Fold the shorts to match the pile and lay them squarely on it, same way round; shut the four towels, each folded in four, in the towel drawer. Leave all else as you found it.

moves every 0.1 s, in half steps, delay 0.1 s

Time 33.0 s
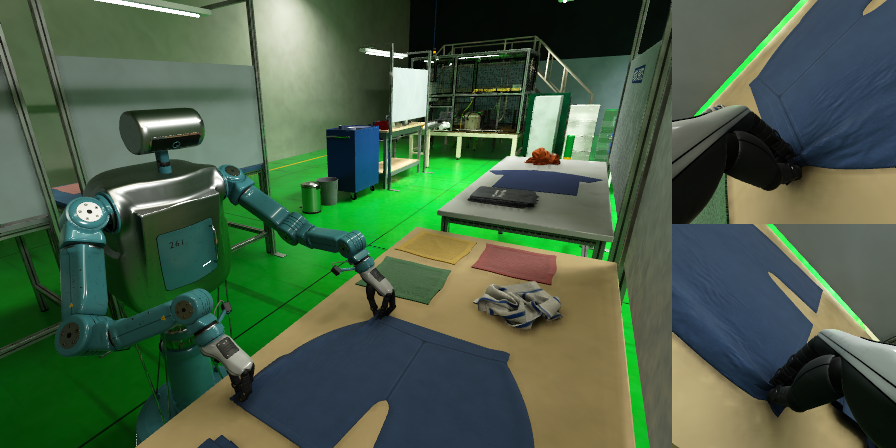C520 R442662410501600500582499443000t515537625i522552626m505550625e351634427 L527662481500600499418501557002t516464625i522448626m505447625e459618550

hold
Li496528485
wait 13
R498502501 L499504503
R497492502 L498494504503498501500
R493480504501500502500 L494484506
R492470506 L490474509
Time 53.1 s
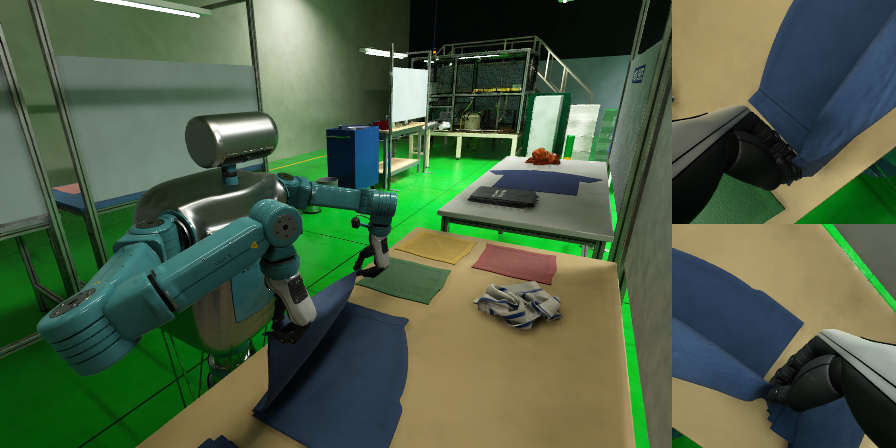C520 R471610392452581533567558454000t515537625i522551626m506550625e417577353 L514631491440569541443428539001t516465625i521449626m507449625e526596552

R543528471509500513500 L525514483507500510500e509480474
R541532472509502513500e537506511 L525514483508500512500e509480470
R540534473508500512500e535500512 L525514483508500512500e507482468
R541534475507500510500e538500513 L523514484508500512500e506480469
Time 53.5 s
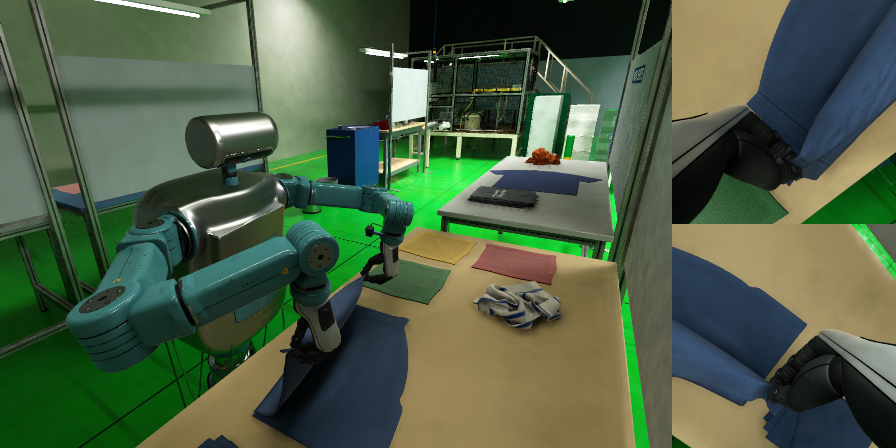C520 R480616386444573538560568458000t515537625i522551626m506550625e424578355 L519634488435562544449421535001t516465625i521449626m507449625e528592547

R539538476507500510500 L524516486507500510500e506484467
R536540475507500510500 L524518486507500510500e506484462
R535542476507500510500 L523522484508500512500e503488459
R533544478507500507500 L523522484508500512500
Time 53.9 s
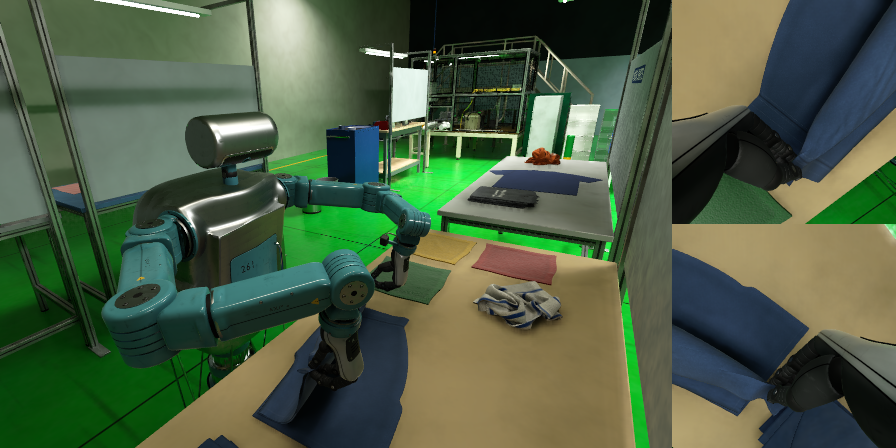C520 R488624381438566542555575462000t515537625i522551626m506550625e433580359 L524637485430553548456415530001t516465625i521449626m507449625e529589540

R531546479506500508500 L523526484508500512500
R530548480506500508500 L521528485508500509500
R529548483506500508500 L521528485508502509500
R525546483506500508500 L520528487507502510500
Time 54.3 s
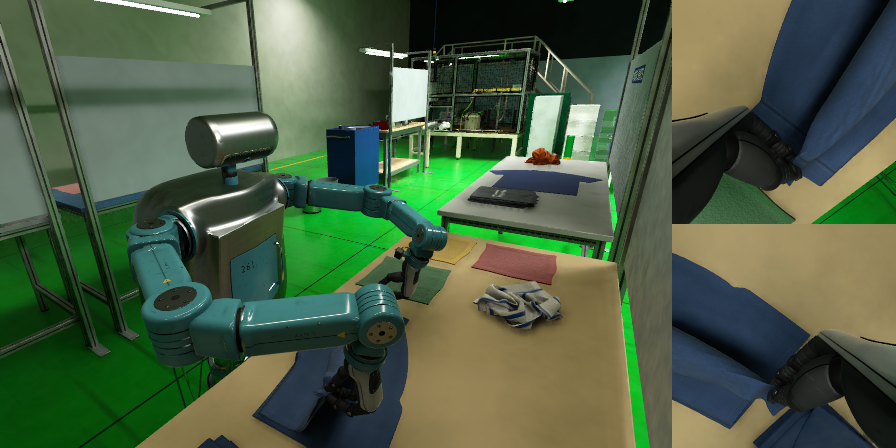C520 R495633377434560545549580466000t515537625i522551626m506550625e442584364 L528642481426544550463410525001t516465625i521449626m507449625e529590530

R521544485506500508500 L518528488507500510500
R520542487504500507500 L518526490507500510500
R517536489503500505500 L515522490506500508500
R515530490503500505500 L512518492504500507500
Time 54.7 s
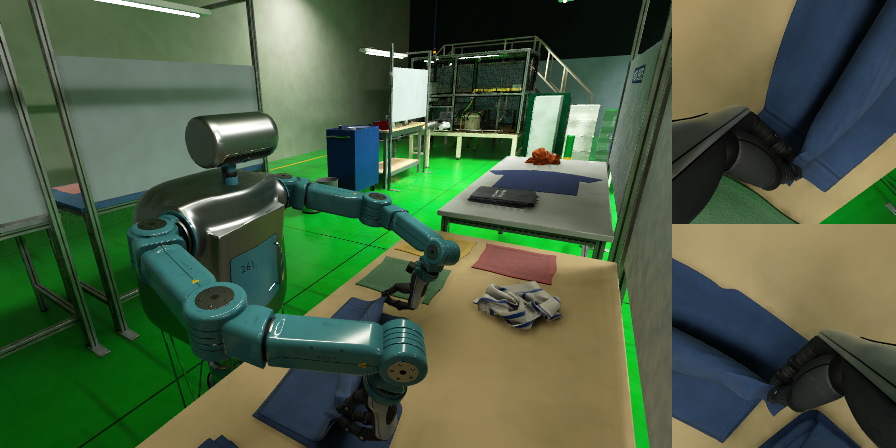C520 R499642374430553548544585470000t515537625i522551626m506550625e452589372 L532647479423536553471407520001t516465625i521449626m507449625e526594519

R512526492 L510516493
R508522494499500503500 L508514494502500503500
R504512495499500503500
R502504499
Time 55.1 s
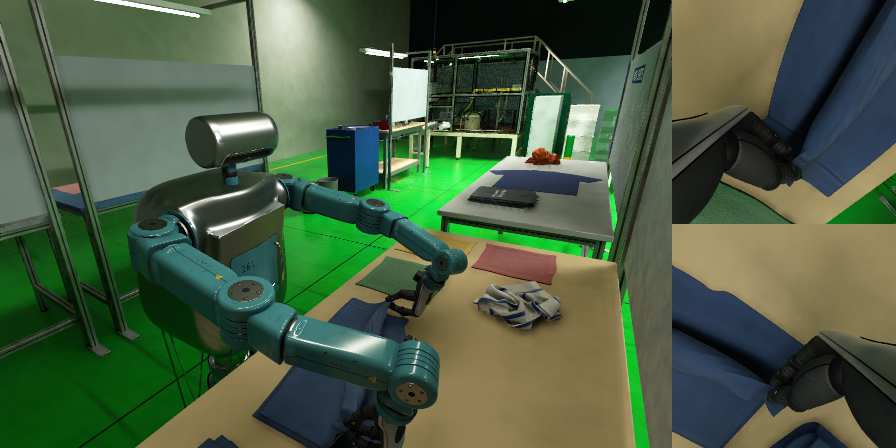C520 R502648372429551549542586471000t515537625i522551626m506550625e460591381 L535651477421532553474405518001t516465625i521449626m507449625e524596511

L501500502
hold
hold
hold
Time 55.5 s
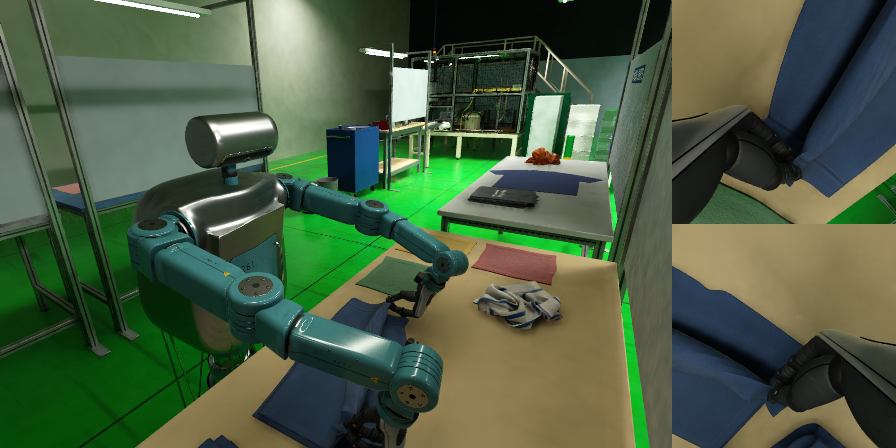C520 R502648372428550549541587472000t515537625i522551626m506550625e462591384 L535651477421531553474405518001t516465625i521449626m507449625e523596510

hold
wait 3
R502508499 L500504500
R502514499e523504540 L500510500
R500512500e516504530 L502514499
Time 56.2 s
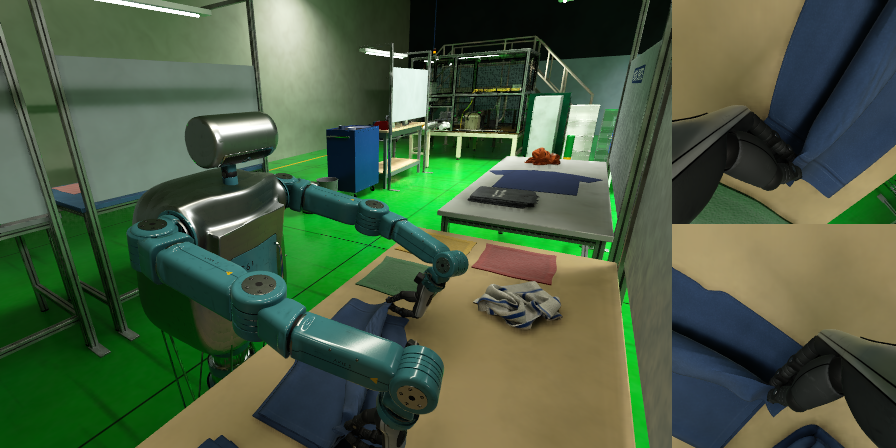C520 R502649372429550549541586471000t515537625i522551626m506550625e463591386 L535652477421531553474405518001t516465625i521449626m507449625e523596510

R497506499e504502509 L502514499
L500508500500502500500
L500504500
hold
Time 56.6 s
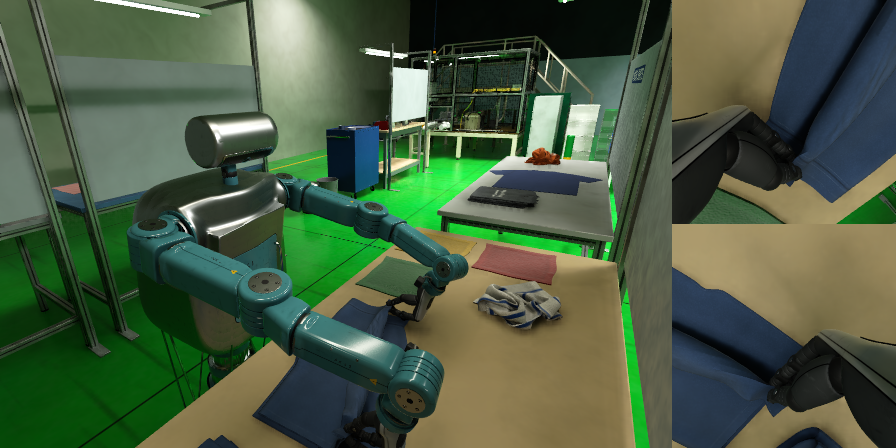C520 R502651372429550549541587472000t515537625i522551626m506550625e465592389 L535654477422531554474405518001t516465625i521449626m507449625e522597509

L500500500
hold
Rt505540479i496474486m499487493 Lt504461480i497525487m498510494
Rt503526488i498486493m499496496 Lt502474488i498514493m498503496
Rt500503497i499505499m499510499 Lt500496497i500495499m497491500
Rt499490499i499515500m499514500 Lt499509499i500485500m498485500
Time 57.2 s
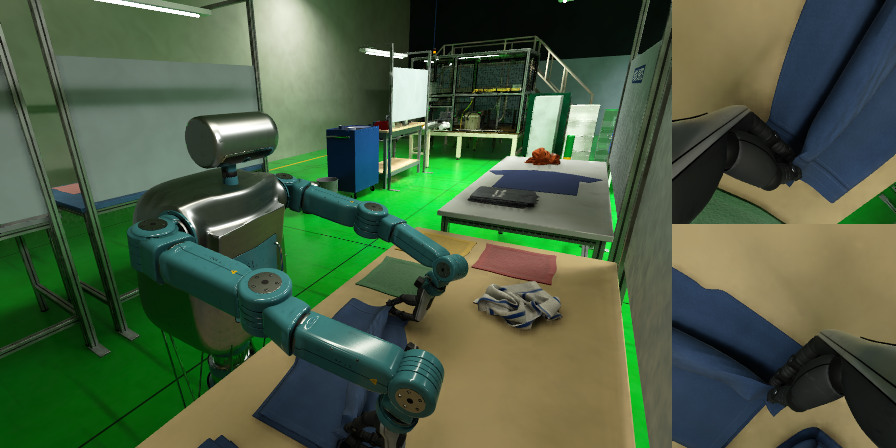C520 R502651372429550549541587471000t516537625i522551626m506551625e465592389 L535654477422531554474405518001t516464625i521448626m506448625e522597508

Rt500487500i499516499m499516500 Lt500512500i501483500m498486501
Rt500487501i500513500 Lt499512501i501487499m499491501
Rt500495500i500505499m499504500 Lt500505501i500496500m500497501
Rt500499500i501500500 Lt500501500i500501500
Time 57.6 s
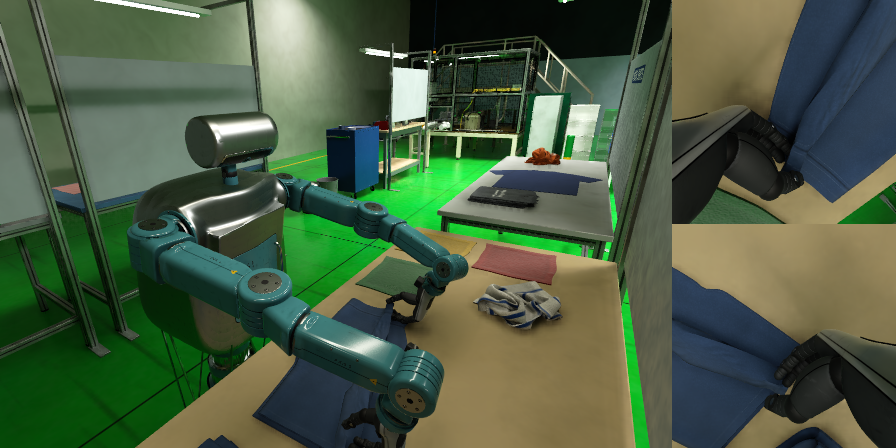C520 R502651372429550549541587472026t515527624i521568625m504568625e465592389 L535654477422531554474405518027t515474624i521431626m504432625e522597508

Ri500498500 Lt500499500m500501500
Li500502500
Lt500499500
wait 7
R505498497498500497500e484498472 L503502498498500497500
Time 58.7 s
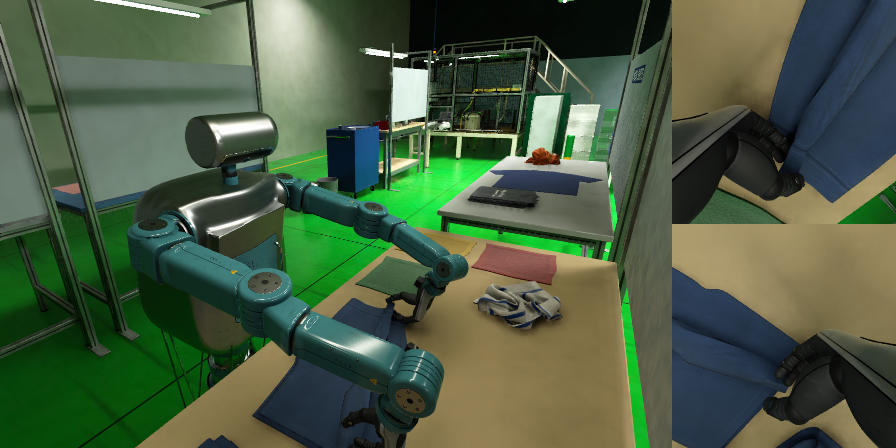C520 R502651372429550549541587472027t515526624i521567625m504568625e465592389 L535654477422531554474405518027t515474624i521433626m504433625e522597508

R508496494496500493500 L505502497496500493500
R505496494494500492500 L508502497493500490500
R507494493495500489500 L509504496491500487500
R509492492492500488500 L511504495490498485500
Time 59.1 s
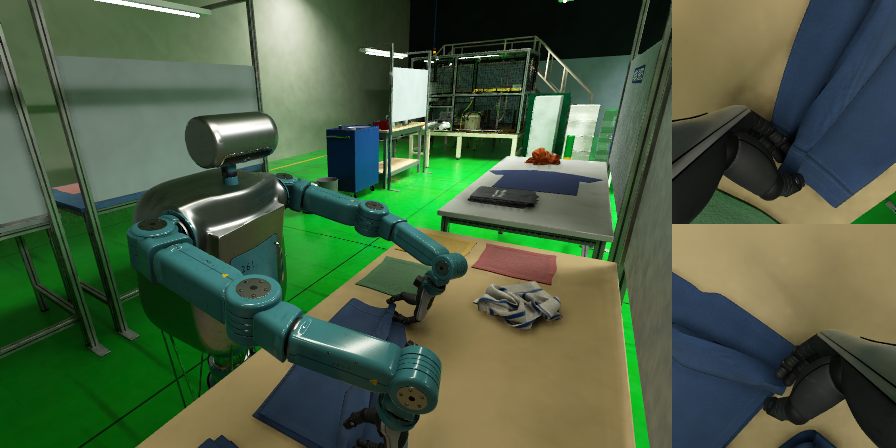C520 R503650371431555547545584469027t515526624i521567625m504568625e459591380 L536655476424537553469407521027t515474624i521433626m504433625e524597512

R509492492491500487500 L510502493490498485500
R507492493490500485500 L510500493489500483500
R505492494490500482500 L512500492487500480500
R505490497490500482500 L512500492485500479500
